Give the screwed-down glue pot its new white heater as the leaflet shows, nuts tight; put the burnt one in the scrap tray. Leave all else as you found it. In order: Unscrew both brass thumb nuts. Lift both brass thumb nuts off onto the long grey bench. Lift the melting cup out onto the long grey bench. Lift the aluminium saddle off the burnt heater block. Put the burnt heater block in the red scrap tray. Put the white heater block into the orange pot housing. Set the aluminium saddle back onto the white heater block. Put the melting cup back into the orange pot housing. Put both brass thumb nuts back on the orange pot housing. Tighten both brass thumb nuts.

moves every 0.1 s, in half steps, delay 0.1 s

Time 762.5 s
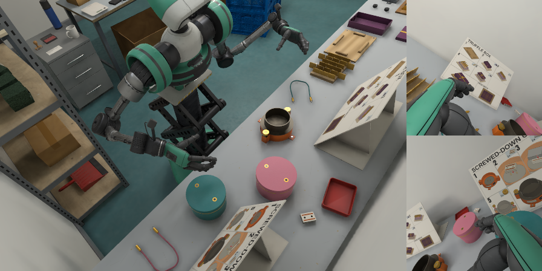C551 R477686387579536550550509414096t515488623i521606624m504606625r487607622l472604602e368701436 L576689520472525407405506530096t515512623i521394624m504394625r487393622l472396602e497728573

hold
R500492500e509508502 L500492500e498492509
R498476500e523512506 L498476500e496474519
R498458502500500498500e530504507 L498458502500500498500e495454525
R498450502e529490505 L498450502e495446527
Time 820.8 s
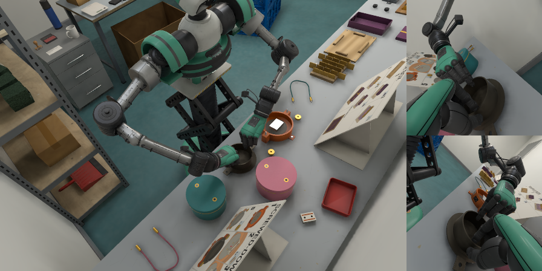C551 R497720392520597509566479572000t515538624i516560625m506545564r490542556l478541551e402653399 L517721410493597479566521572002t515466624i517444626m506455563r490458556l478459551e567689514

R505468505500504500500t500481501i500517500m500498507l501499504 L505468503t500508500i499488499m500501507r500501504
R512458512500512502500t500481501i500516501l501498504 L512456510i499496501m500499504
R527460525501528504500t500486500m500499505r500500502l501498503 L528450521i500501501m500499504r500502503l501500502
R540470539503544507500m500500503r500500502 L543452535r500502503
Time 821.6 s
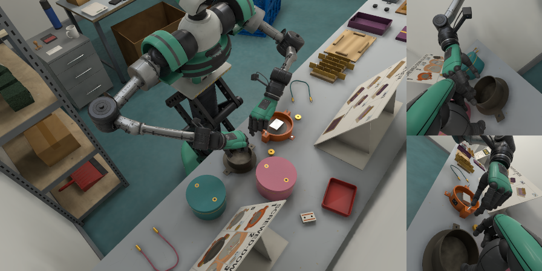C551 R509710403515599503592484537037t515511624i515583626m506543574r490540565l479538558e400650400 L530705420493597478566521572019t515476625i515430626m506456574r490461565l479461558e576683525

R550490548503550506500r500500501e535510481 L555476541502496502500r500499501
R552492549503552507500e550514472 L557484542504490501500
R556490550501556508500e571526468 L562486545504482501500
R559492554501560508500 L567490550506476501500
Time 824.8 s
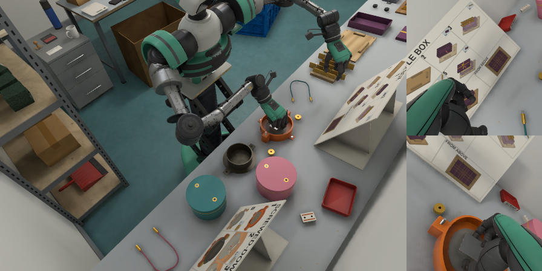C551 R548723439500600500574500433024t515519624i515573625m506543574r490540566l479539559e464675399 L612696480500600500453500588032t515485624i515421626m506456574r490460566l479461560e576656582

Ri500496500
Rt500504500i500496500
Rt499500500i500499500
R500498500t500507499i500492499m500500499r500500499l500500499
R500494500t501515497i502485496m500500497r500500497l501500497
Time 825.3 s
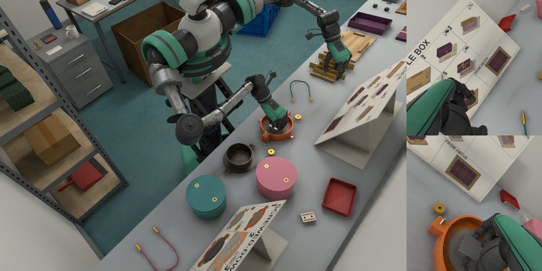C551 R548723439500600500574500433021t515521624i515571626m506543574r490540566l478539559e464675399 L612696480500600500453500588032t515485624i515421626m506456574r490460566l479461560e576656582

R500484500t502520495i502481494
R500466500i502482495m500500497r500500497l501501497e507482495
R497448496t502521495i502481495m500500497r500500497l501500498e506474491 L498500500
R491436485496498499500m500500497l500500498e495470487 L489500496
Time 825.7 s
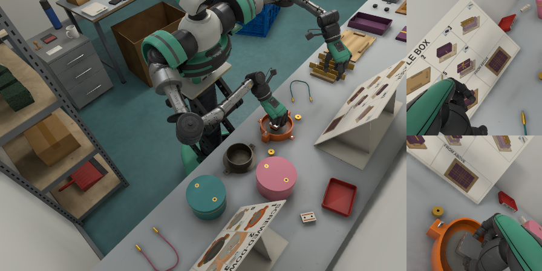C551 R548716438500600500574500433019t515523624i515570625m506544570r490540562l479540555e465672398 L612697480500600500453500588032t515485624i515421626m506456574r490460566l479461560e576656582

R482436469491496498500m500500497r500500497l500500498e476468480 L477502486500496500500
R469448445486492492500m500500497l500500498e446468472 L458506471500492500500
R458466427482488489500m500500497r500501497l500501498e414470465 L439510459500488500500e512518475
R449476412479486488500 L425514449500486500500
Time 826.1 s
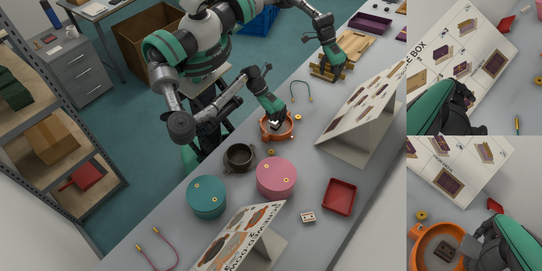C551 R543706428506599491577490437019t515523624i515570625m506544566r490540559l479540553e454666393 L604698475500600500449500586032t515485624i515421626m506456574r490460566l479461560e577658579

R446480407477486486500m500501498l500501498 L418512444500486500500
R444484407477486486500m500501498r500501498 L416516443500484500500
R444484407475486486500 L416514443500484500500
R446484407475486486500 L416514443500484500500
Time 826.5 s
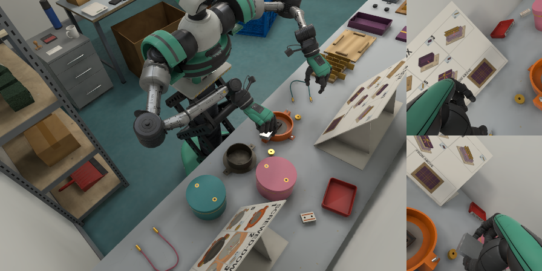C551 R533702410515596477581475447019t515523624i515570625m506545563r490541557l479541551e434661390 L589701465500600500440500580032t515485624i515421626m506456574r490460566l479461560e580664571

R445484405477486486500t501520495r499502499l500501500 L416514443500484500500
R443484405477484486500 L416516443502484500500
R444484407477484486500 L414516443502486500500e497540399
R447486412477486486500 L416520445500486500500
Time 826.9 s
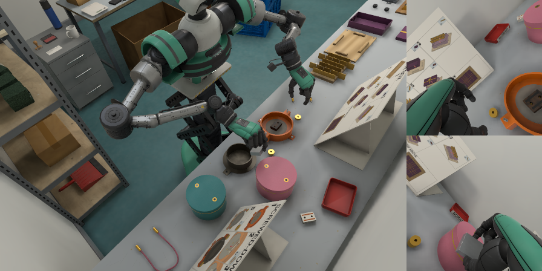C551 R520698387529588462583457464019t515523624i515570625m506545563r490543556l478542551e403652399 L569705451500600500431500572032t515485624i515421626m506456574r490460566l479461560e581677547

R453488421479488488500 L423528447500488500500
R466492441486492492500 L430540452500492500500
R479494463491494496500 L440546461
R490496481 L458548471
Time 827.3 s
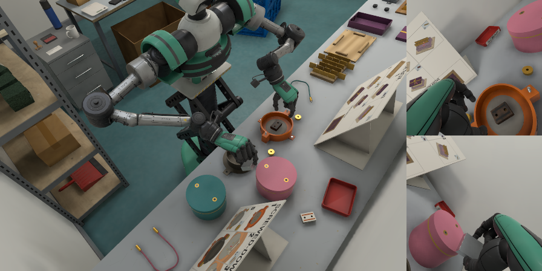C551 R513696375537581455582449474019t515523624i515570625m506545563r490543556l478542551e393647405 L555711442500600500426500568032t515485624i515421626m506456574r490460566l479461560e577683533

L474544482
R502498500500500498500 L486532492
L495518497
L500508500
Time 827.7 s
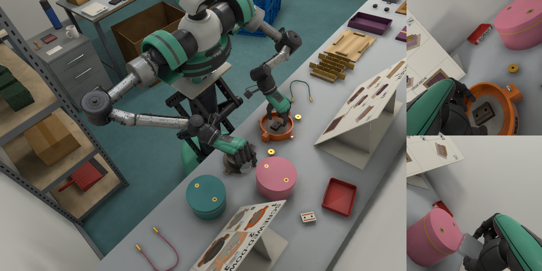C551 R513696373538580454581447476019t515523624i515570625m506545563r490543556l478542551e392646406 L550720439500600500426500568032t515485624i515421626m506456574r490460566l479461560e573688529

hold
hold
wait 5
L500506498500498500500t500495500i500505500
L500512498
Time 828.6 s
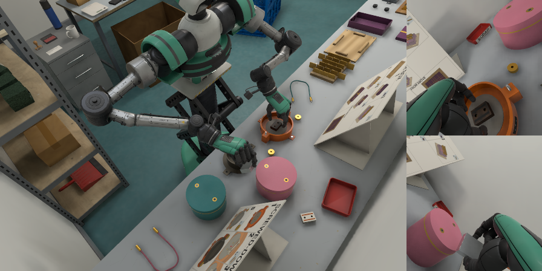C551 R513696373538580454581447476019t515523624i515570625m506545563r490543556l478542551e392646406 L550720439500600500426500568032t515485624i515421626m506456574r490460566l479461560e573688529

L500516498t500495500i500505500e502500500
L500516500t500495500i500505500
L500510500i500505500
Lt500496500i500505500
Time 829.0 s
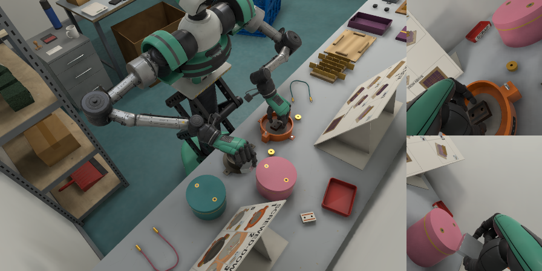C551 R513696373538580454581447476019t515523624i515570625m506545563r490543556l478542551e392647406 L550723438500600500426500567022t516479625i515428626m507456574r490460566l479461560e573689529

Lt500496500i500506500
Lt500495500i500506500
Lt499495500i500506500
Lt500499499i500503499
